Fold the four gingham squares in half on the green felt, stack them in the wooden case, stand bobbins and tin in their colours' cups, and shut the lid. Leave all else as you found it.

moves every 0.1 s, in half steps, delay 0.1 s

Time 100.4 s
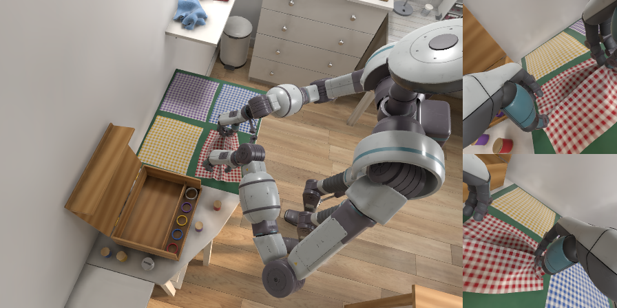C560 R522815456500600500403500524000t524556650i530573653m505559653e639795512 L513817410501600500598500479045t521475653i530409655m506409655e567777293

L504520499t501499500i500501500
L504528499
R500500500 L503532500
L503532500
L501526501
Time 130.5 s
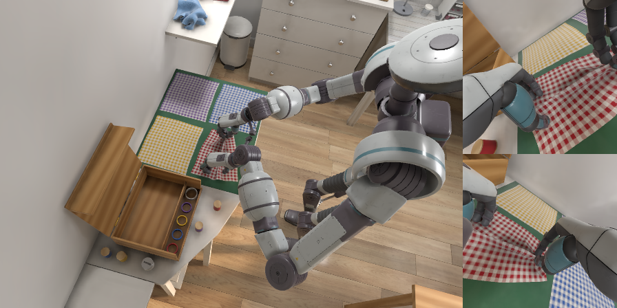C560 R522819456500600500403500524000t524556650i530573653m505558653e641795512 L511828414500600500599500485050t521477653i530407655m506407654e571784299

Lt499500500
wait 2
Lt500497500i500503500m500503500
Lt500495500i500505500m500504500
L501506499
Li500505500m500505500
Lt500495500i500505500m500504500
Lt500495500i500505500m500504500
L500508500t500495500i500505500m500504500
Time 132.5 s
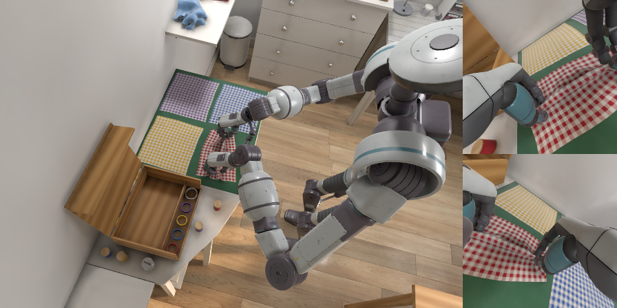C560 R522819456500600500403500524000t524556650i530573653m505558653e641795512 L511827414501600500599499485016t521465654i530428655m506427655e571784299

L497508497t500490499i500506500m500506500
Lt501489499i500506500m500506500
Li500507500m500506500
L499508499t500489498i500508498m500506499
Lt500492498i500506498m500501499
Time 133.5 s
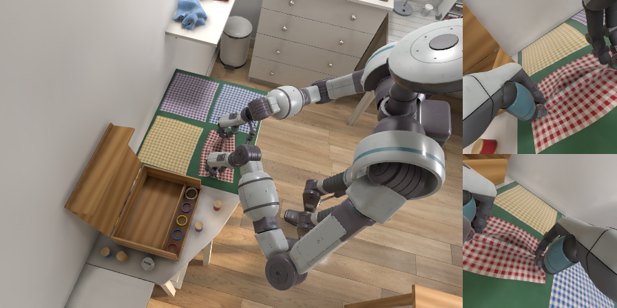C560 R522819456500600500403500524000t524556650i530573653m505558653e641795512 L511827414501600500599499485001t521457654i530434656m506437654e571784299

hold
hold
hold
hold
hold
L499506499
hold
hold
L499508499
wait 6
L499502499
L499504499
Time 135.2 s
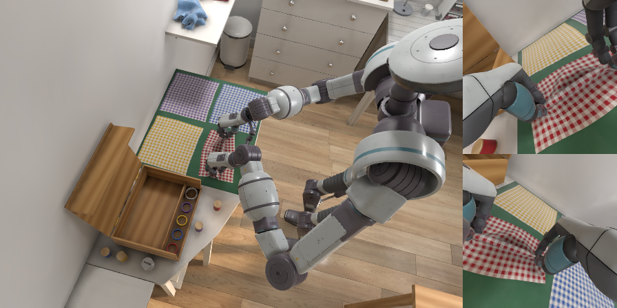C560 R522819456500600500403500524000t524556650i530573653m505558653e641795512 L511827414501600500599499485001t521457654i530434656m506437655e571784299

L497504500
L499502499499500501500
L499502499
L499500499
hold
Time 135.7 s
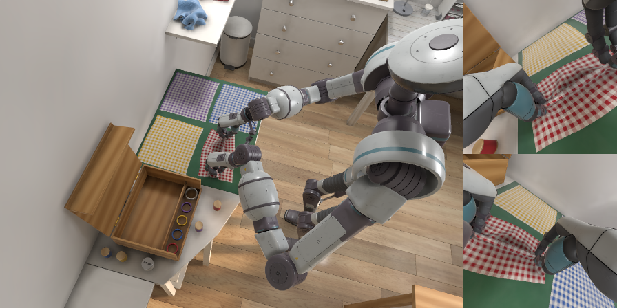C560 R522819456500600500403500524000t524556650i530573653m505558653e641795512 L511827414500600500599500485000t521455654i530435656m506437654e571784299

hold
L500502500
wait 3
L500500500
L500498500
L500496500500502500500
L500492497
L500490497501502501500
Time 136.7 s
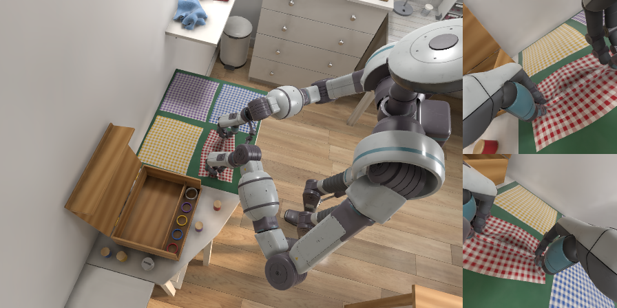C560 R522819456500600500403500524000t524556650i530573653m505558653e641795512 L511826414500600500599500484000t521454654i530435656m506437654e571783299

L500488497501502501500
L501486499500502500500
L500486500500502500500
L499486499500504500500
L499486499
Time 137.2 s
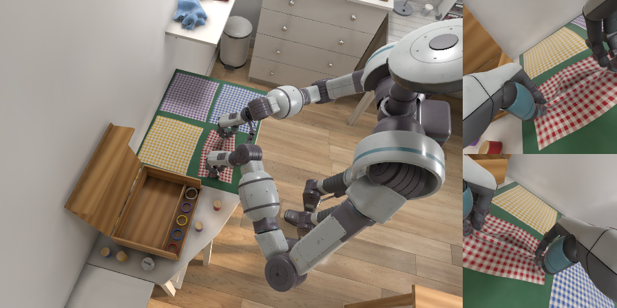C560 R522819456500600500403500524000t524556650i530573653m505558653e641795512 L511823413499600500598501482000t521454654i530435656m506437654e570782298

L500486497
L500488497500502500500
L500488497
L499488499
L500492500499502499500
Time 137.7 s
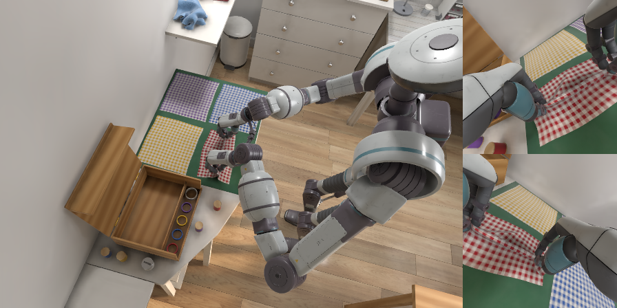C560 R522819456500600500403500524000t524556650i530573653m505558653e641795512 L511820413499600500598501480000t521454654i530435656m506437654e569781297

hold
hold
hold
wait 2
R500498500 L499498499
R499496501 L499494499
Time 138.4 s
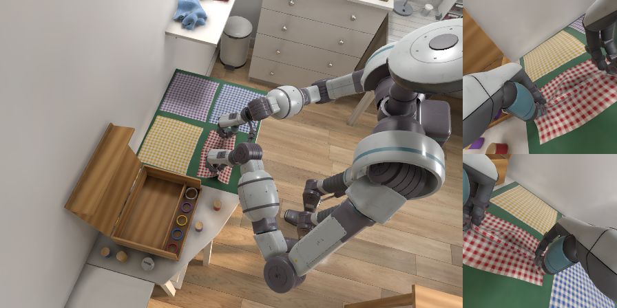C560 R522819456500600500403500524000t524556650i530573653m505558653e641795512 L511819413500600500598500480000t521454654i530435656m506437654e569781297

R499492501 L497490500
R497488503 L497488500
R496482501 L497484500
R493478502 L494480500e489490497
R493478502 L494476500500502500500
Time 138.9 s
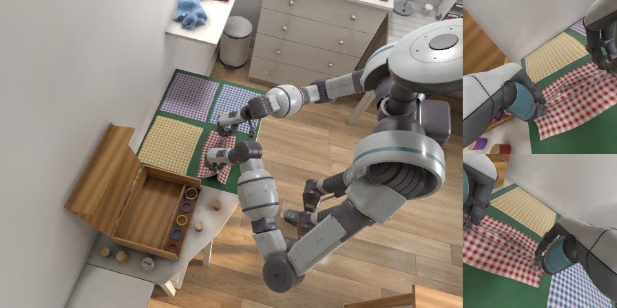C560 R521815456500600500403500524000t524556650i530573653m505558653e639795512 L510816413500600500598500480000t521454654i530435656m506437654e567780297

R494478503 L493474502
R494478503 L496476501
R494474503 L494474500
R493474502 L494474500
R493474502 L493474502500502500500
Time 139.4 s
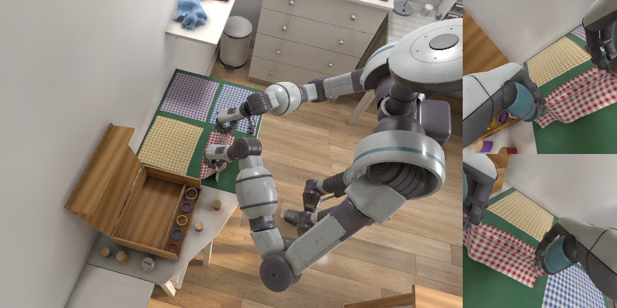C560 R519809456500600500403500524000t524556650i530573653m505558653e635794512 L508809413500600500598500479000t521454654i530435656m506437654e564778298

R494476503 L493476502
R494476503 L492476500
R493476502 L493476499
R493474502 L494474500500502500500
R493474502 L494474500
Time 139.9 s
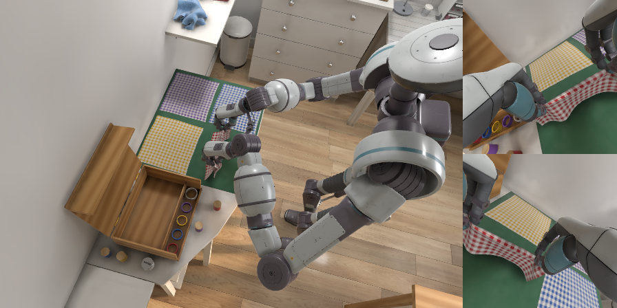C560 R518803457500600500403500524000t524556650i530573653m505558653e631792512 L507803413500600500597500478000t521454654i530435656m506437654e562776299

R494476503 L494474500e484488499
R494478503 L494476500
R494478503 L494478500
R494480503 L494480500500502500500
R496484501 L494484500
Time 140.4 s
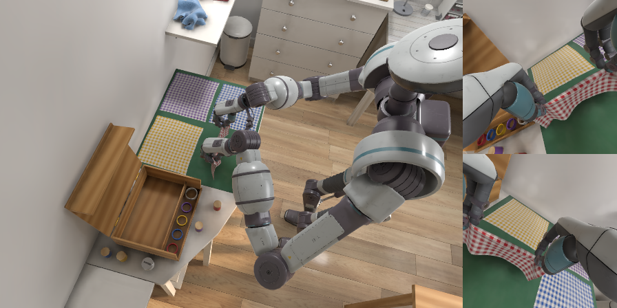C560 R516797457500600500403500524000t524556650i530573653m505558653e627791512 L505797414500600500597500477000t521454654i530435656m506437654e559774299

R497490503 L497490500
R499494501e493492507 L497494500
Re496494507 L500496500
hold
R500500503
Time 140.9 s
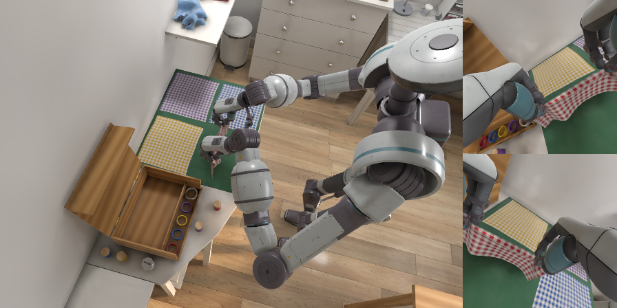C560 R516796457500600500403500524000t524556650i530573653m505558653e626790513 L505795414500600500597500476000t521454654i530435656m506437654e558774300

L499500499
hold
hold
hold
hold
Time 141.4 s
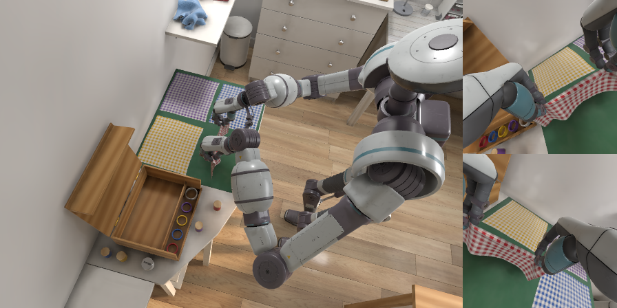C560 R516795457500600500403500524000t524556650i530573653m505558653e626790513 L505795414500600500597500476000t521454654i530435656m506437654e558773300

hold
hold
hold
hold
hold
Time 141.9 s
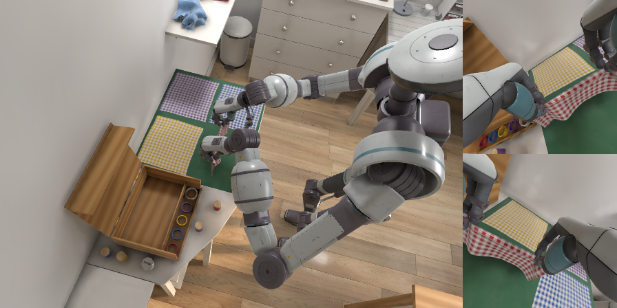C560 R516795457500600500403500524000t524556650i530573653m505558653e626790513 L505795414500600500597500476000t521454654i530435656m506437654e558773300

hold
hold
hold
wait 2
R496500501 L497500500
R493502502501500501500 L493500502
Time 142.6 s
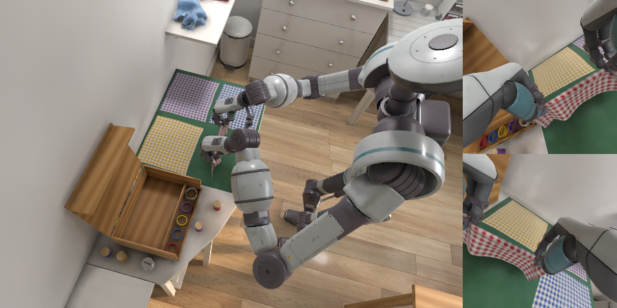C560 R516795457500600500403500524000t524556650i530573653m505558653e626790513 L505795414500600500597500476000t521454654i530435656m506437654e558773300

R487502504501500504500 L486502503500500503500
R483502506501500504500 L482502505500500506500
R480502506502500507500 L480504506502500507500
R479504505503500508500 L479504505503502508500
R486508503503500508500 L486506503503502508500
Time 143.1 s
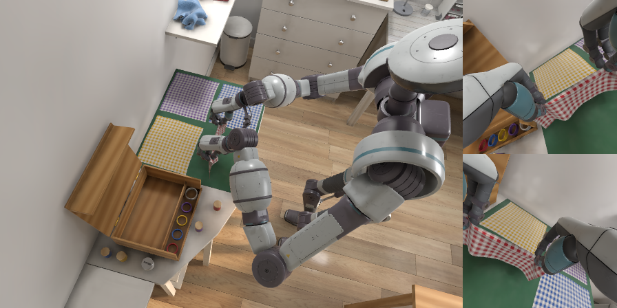C560 R511796458496600501403496524000t524556650i530573653m505558653e625790513 L501796415496600501597504476000t521454654i530435656m506437654e558774301

R493506502503498508500 L493508502503500508500
R503512500502498510500 L501512499502500510500
R507516498502500510500 L508518497502500510500
R511522497502500510500 L513522496504500510500
R515526495503500508500 L515526495504500510500
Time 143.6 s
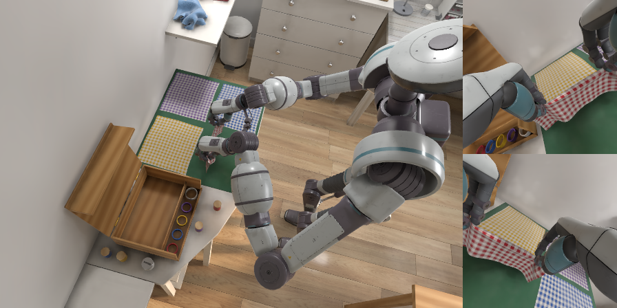C560 R511799458488599503404487523000t524556650i530573653m505558653e631792513 L500799415488599503596513476000t521454654i530435656m506437654e561776298

R518528495503500508500 L518528495503500508500
R520528497502500510500 L518526495502500510500e522506483
R518526498502500510500 L517524497502500510500
R518524495503500508500 L515524495503500508500
R518522495503500508500 L517524494502500507500
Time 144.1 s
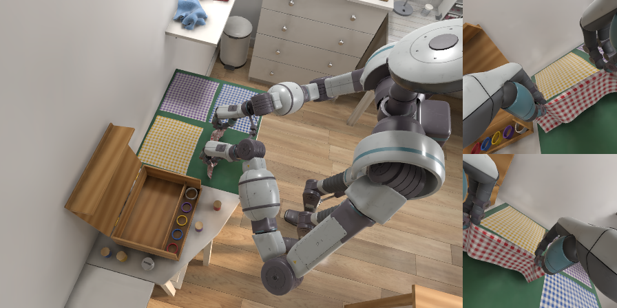C560 R515805458481598505405480523000t524556650i530573653m505558653e641794514 L504805414480598505595520476000t521454654i530435656m506437654e568778294

R518522495502500507500 L518522493502500507500
R518522495502500507500e533504504 L521520495502500507500
R520520497502500507500e533504504 L521520495502500507500
R521520495503500508500e535504504 L521520495502500507500
R523520494502500507500 L523520494503500508500
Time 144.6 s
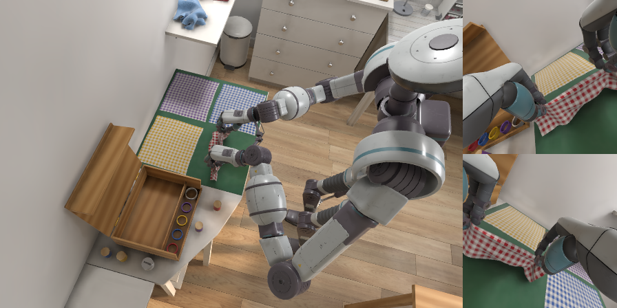C560 R519810456474596507406473523000t524556650i530573653m505558653e649796514 L509811413474596506594526477000t521454654i530435656m506437654e573780291

R523520494502500507500 L521520493503500508500
R524520495502500507500 L521520493502500507500
R524520495503500508500 L523520494502500507500
R524518495503500508500 L525518494502500507500
R524518495502500507500 L525518494502500507500e522502485
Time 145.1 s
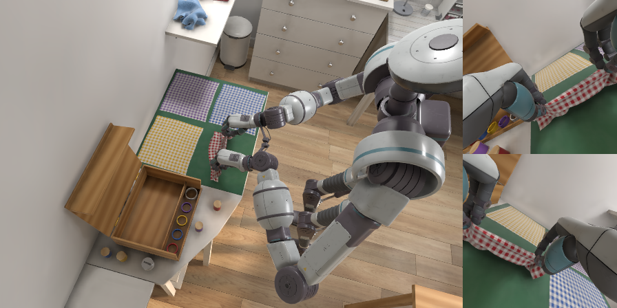C560 R525815455468594508408467522000t524556650i530573653m505558653e659797514 L514815412468594508592533477000t521454654i530435656m506437654e580782288

R523516494502500507500 L523516494503500508500e521502484
R523518494502500507500 L523518494503500508500e522502485
R525518494502500507500 L524520492502500507500
R525514494502500507500 L524514492502500507500
R525516494502500507500e532500498 L527514492502500507500
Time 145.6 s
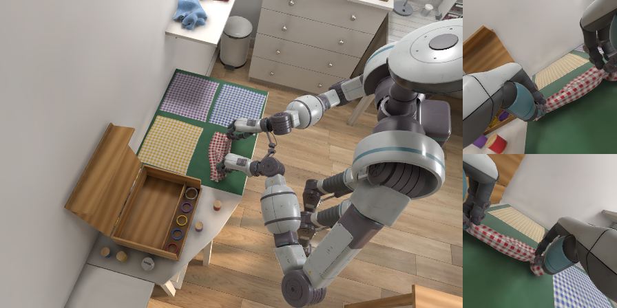C560 R531819454462592509411461521000t524556650i530573653m505558653e668798513 L520819410461592510589540478000t521454654i530435656m506437654e586783284

R525516494502500507500e532500498 L527514492502500507500
R525514494502500507500e534500497 L525514494502500507500
R527512495502500507500e534500497 L525514494502500507500
R525512494502500507500e531498497 L525514494
R521510495503500506500 L520510494501500504500
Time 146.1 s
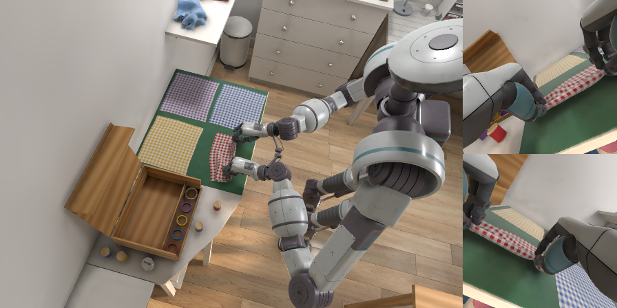C560 R537823452456589510413455521000t524556650i530573653m505558653e677797512 L526823409456589511587545478000t521454654i530435656m506437654e592785282

R515508495 L515506495501500504500
R511508497501500501500 L513508496500500503500
R507504498500500503500 L508504497500500503500
hold
R503502500
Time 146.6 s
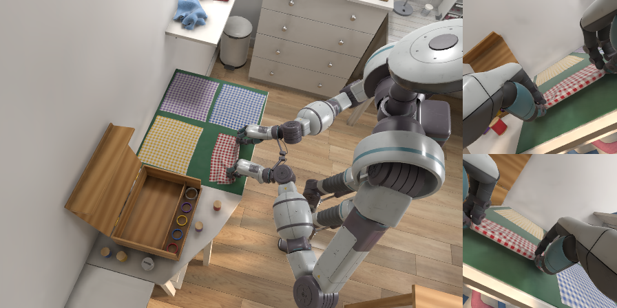C560 R540824451453588511415452520000t524556650i530573653m505558653e680797511 L530824408453588512585548479000t521454654i530435656m506437654e595785281

hold
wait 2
Rt499508496i500492497m501500498 Lt501495498i500502499m500497500
Rt498491501i500502500m500513500 Lt500505499i500491499m500487500
Rt497479503i500508501m500522501 Lt500511500i500489499m500483501
Rt497476504i500510502m500521502 Lt500513500i500483500m500487500
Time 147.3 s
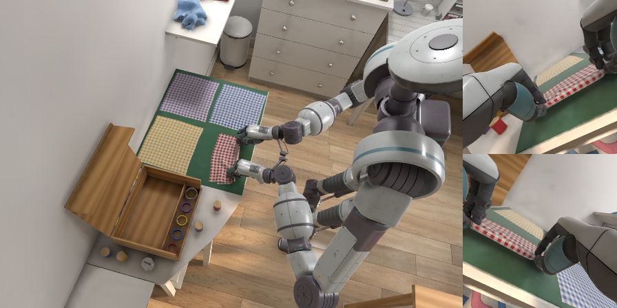C560 R540824451453588511415452520000t523553650i530573653m506565652e680797511 L530824408453588512585548479003t521455653i530432655m506430654e595785281

Rt499484503i500508502m500514502 Li500487500m500491500
Rt500494501i500503501m500505501 Lt500504500i500493500
Lt500501500
hold
hold
hold
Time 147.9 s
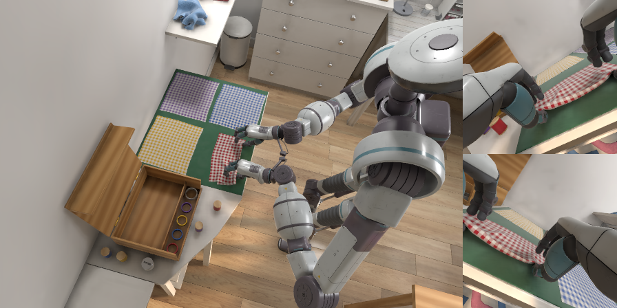C560 R540824451453588511415452520028t521534653i530583655m505583655e680797511 L530824408453588512585548479028t521467653i530418655m506418654e595785281

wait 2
R500500500500502500500t500499500
hold
R501498499 L501498499
hold
R503498500
L501500501
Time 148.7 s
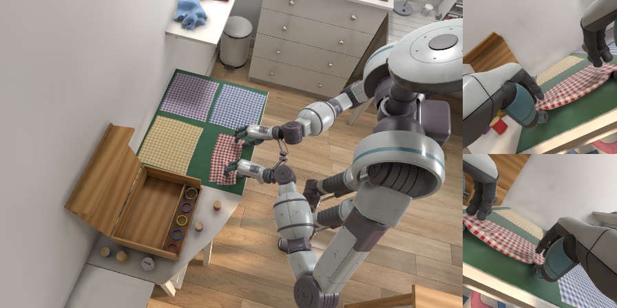C560 R541824451454588512415452521029t521533653i530583655m505583655e681798511 L530824408453588512585548479028t521467653i530418655m506418654e595785281

hold
hold
L501500499
hold
hold
hold
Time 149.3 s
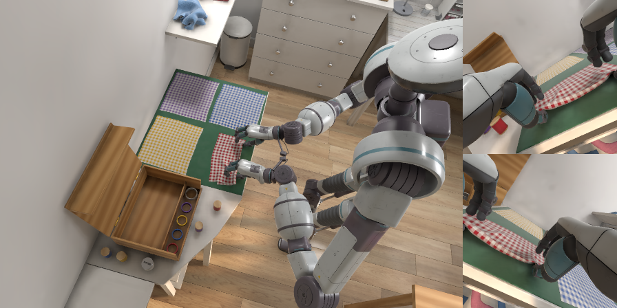C560 R541824451453588512415452521029t521533653i530583655m505583655e681798511 L530824408453588512585548479028t521467653i530418655m506418654e595785281

R507498498 L504498499
R514496497499500499500 L511496494500500497500
R525494497499500496500 L521492490
R530490498 L529490487499500496500
R532486498500500494500 L529486487499500496500e504490487
R530482498498500493500 L525482488498498493500
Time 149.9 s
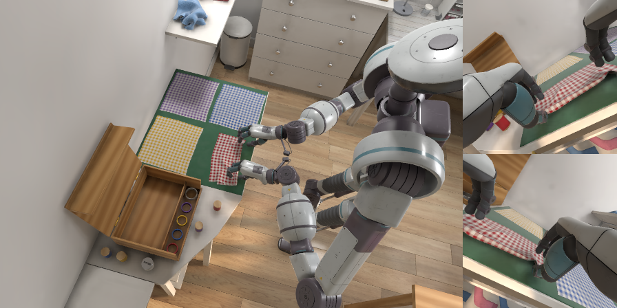C560 R546822451455589511414454522029t521533653i530583655m505583655e685796512 L535822405456589511586546478028t521467653i530418655m506418654e597783278

R516474498496500487500e485494513 L513474493498500487500
R500472500495500482500e462498513 L501472499495500482500
R490466502495500479500e446502510 L493466502494500480500
R489464503495500479500e445504505 L489464503494500477500
R490466502495500479500e443506504 L490466502494500477500
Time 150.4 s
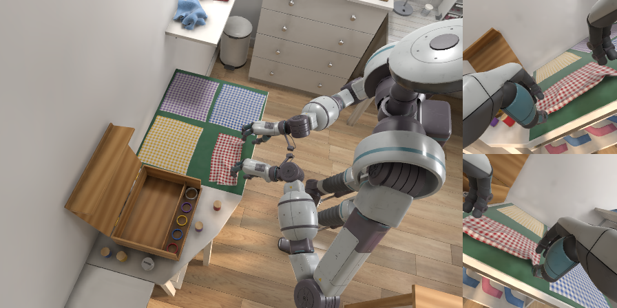C560 R549816450467594508409466523029t521533653i530583655m505583655e677796515 L537816404467594508591534478028t521467653i530418655m506418654e591781279

R490466502495500479500 L489466503494500480500
R486468503494500480500 L486470503495500482500
R480470506495500482500 L480470506495500482500
R472472506495500482500 L473472508495500482500
R466474509497500483500 L469474509495500485500
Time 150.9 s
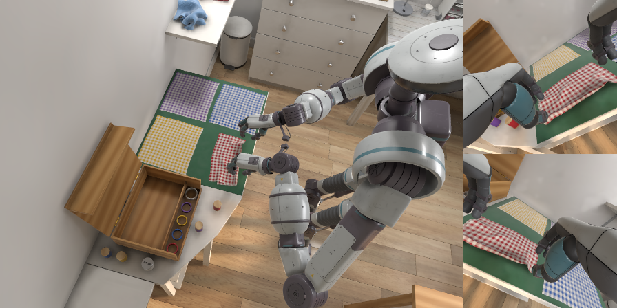C560 R546808451484599504404483524029t521533653i530583655m505583655e662797514 L534808405484599504596517477028t521467653i530418655m506418654e582781284

R465476511495500485500 L465476508495500485500
R466480509495500485500 L465478508495500485500e457488525
R468482508497500486500 L468482508497500486500e461488523
R472486506497500489500 L473486508498500490500
R480492506498500493500 L480494506498500493500
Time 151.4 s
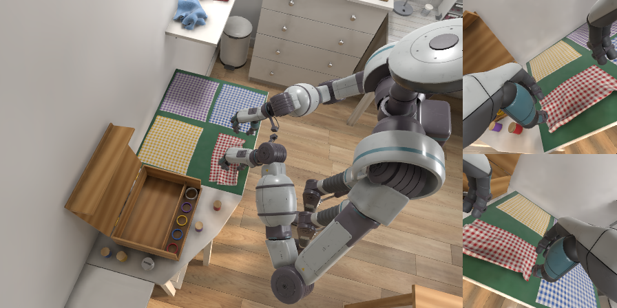C560 R538803453497600501403497524029t521533653i530583655m505583655e647796512 L526803407497600501597503476028t521467653i530418655m506418654e572779290

R487492504499500496500 L486492503499500496500
hold
hold
R500500500
hold
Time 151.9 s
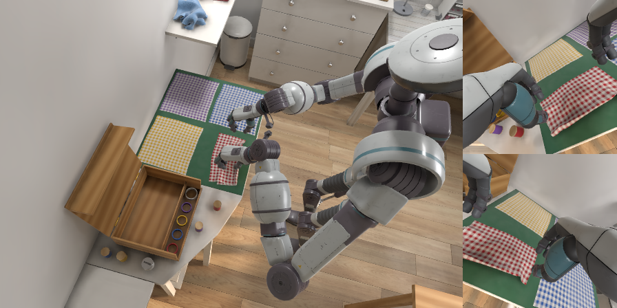C560 R536801454500600500403500524029t521533653i530583655m505583655e644796512 L524801408500600500597500476028t521467653i530418655m506418654e571778291

hold
R499504499 L499504501
R497508500 L499508501
R496516499 L497514500
R494520500 L499518499
R493526499 L496526499
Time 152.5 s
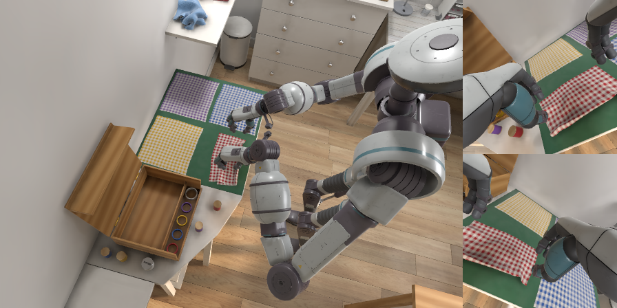C560 R535804453500600500403500524029t521533653i530583655m505583655e645797511 L524804408500600500597500476028t521467653i530418655m506418654e572779291

R492530500 L496532499
R490534499 L494536500
R490536499e507502501 L497536500
R490536499 L496536501500498500500
R489538500500498500500 L494538500
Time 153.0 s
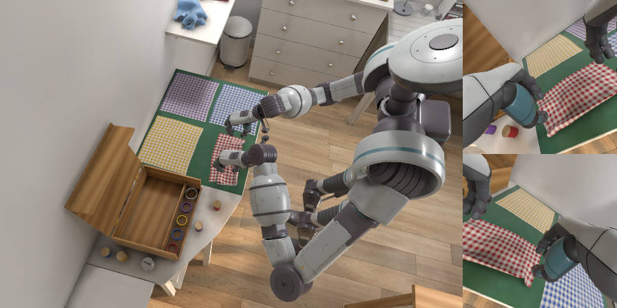C560 R532813453500600500403500524029t521533653i530583655m505583655e647797511 L523813407500600500597500477028t521467653i530418655m506418654e575781291

R489538497 L494538500e508502497
R490536499 L496538499e507500496
R490536499 L496538499
R492534500 L497536500
R492528500 L496528501
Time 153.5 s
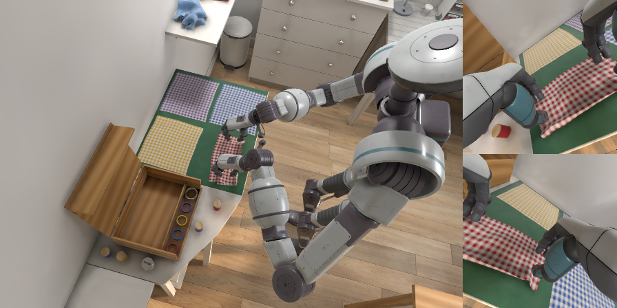C560 R530821453501600500403501523029t521533653i530583655m505583655e648798509 L522822407500600500597500477028t521467653i530418655m506418654e577782290

R494522500 L496522501
R496518499 L497516500
R497512500 L499512499
R497504500501498501500
L500502500
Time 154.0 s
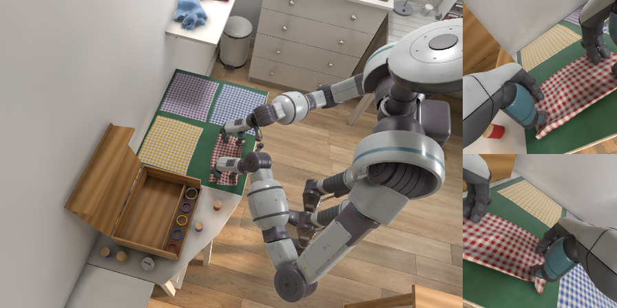C560 R529826453500600500403500523029t521533653i530583655m505583655e649799509 L521826407500600500597500477028t521467653i530418655m506418654e578783290

hold
hold
hold
R500502500 L500502500
R500504500
L500504500
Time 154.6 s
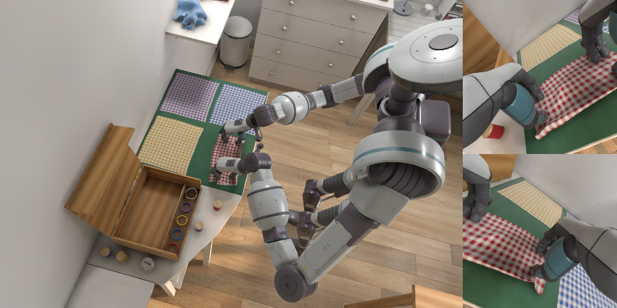C560 R528826453500600500402500522029t521533653i530583655m505583655e649799509 L521827407500600500597500477028t521467653i530418655m506418654e578783290

R500502500
R500502500 L500504500
R500504500
L501504499
R500502500
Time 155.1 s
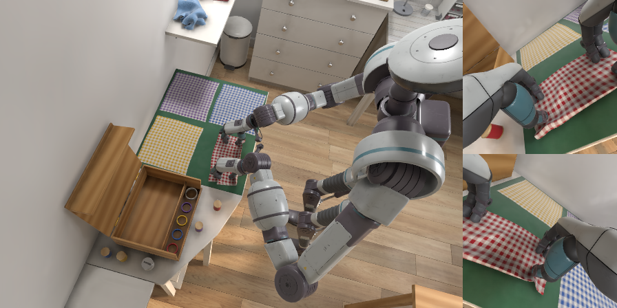C560 R528827453500600500402500522029t521533653i530583655m505583655e649799509 L521827407500600500597500477028t521467653i530418655m506418654e579783290

R500502500t500501500 L500504500
hold
R500502500
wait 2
R500502500
R503502500m501500500 L503502500
R504502499 L504502499m500499501
R507502498i500499499 L507504498
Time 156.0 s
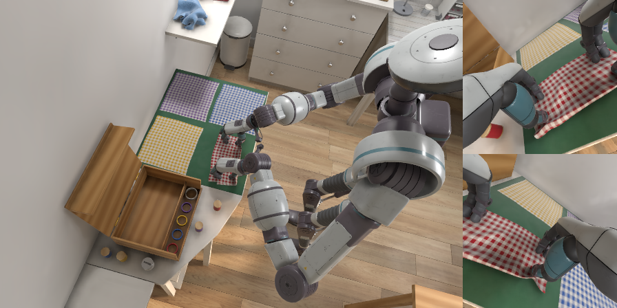C560 R529827453500600500402500522028t522534653i530583655m506583655e650799509 L521828407500600500597500477028t521466653i530417655m506418654e579783290

R508502497m500500499 L511502497
R511502497 L514504497499498499500
R513502498t499498500 L517504497m500501500
R514502497 L517502497
R514502497m500500501 L517502497
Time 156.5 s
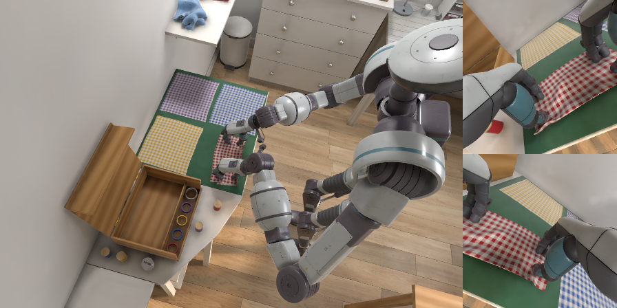C560 R531827452500600500402500522026t521535653i530582654m506582654e652799509 L524827407500600500598500478029t521467653i530417655m506417655e581784289

R513502496i500501501 L514502497
R511502497t500497500 L514502497m500501500
R513502498499500499500 L515504495
R513502498t500497501 L515502495m500501500
R511502497t500497501m499499500 L514502497
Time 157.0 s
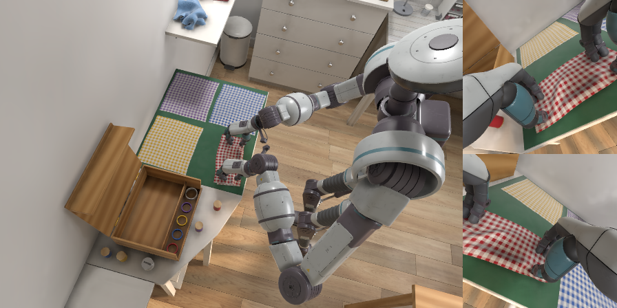C560 R535827452500600500402500522028t521534653i530583655m506583655e654799509 L528827406500600500598500478027t521465653i530417655m506417655e582784288

R508502497 L510504498m500501500
R506502497i500499500 L506502500
hold
R501502499i500499499 L503502500t501503501
hold
Rt501500500 Lt501504501
Rt501501500i500501501m501501500
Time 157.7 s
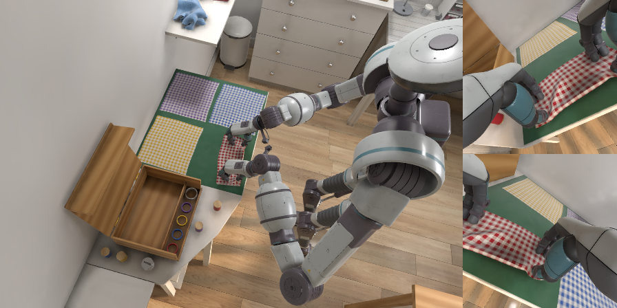C560 R536827451500600500402500522029t521532653i530582655m506582654e655799509 L530827406500600499598500478027t521465653i530417655m506418655e583784288

Ri500501501
R500500500t500497500i500504501m501505500 Lt501507501i500497500m500496500
R500496500t500492500i500509500m500509500 L500498500t501512501i500494500m500491500
R500490500t500489499i500514499m500514499 L500490500t501517500i500491500m500486499
R499482499t500493500i500510500m500508500 L499484501t500517500i500492500m500489500
R500476500i500504500m500503500 L499476501t500509499m500496500
R500472500 L500472500t499499500
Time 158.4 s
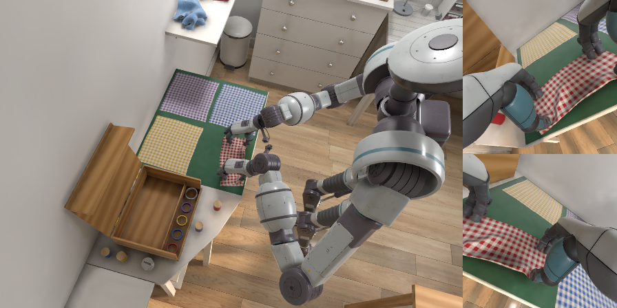C560 R536824451500600500402500522052t521523653i530595655m506595654e654799509 L530825406500600500598500478057t522484653i530408655m506405654e582784288

R500468500 L500468500t500494500
R499466501500502500500i500499500 L499466501m500501500
R499466504 L497466503500502500500
R499466507500502500500 L496466504e482490502
R500468511500502500500 L495466509500502500500
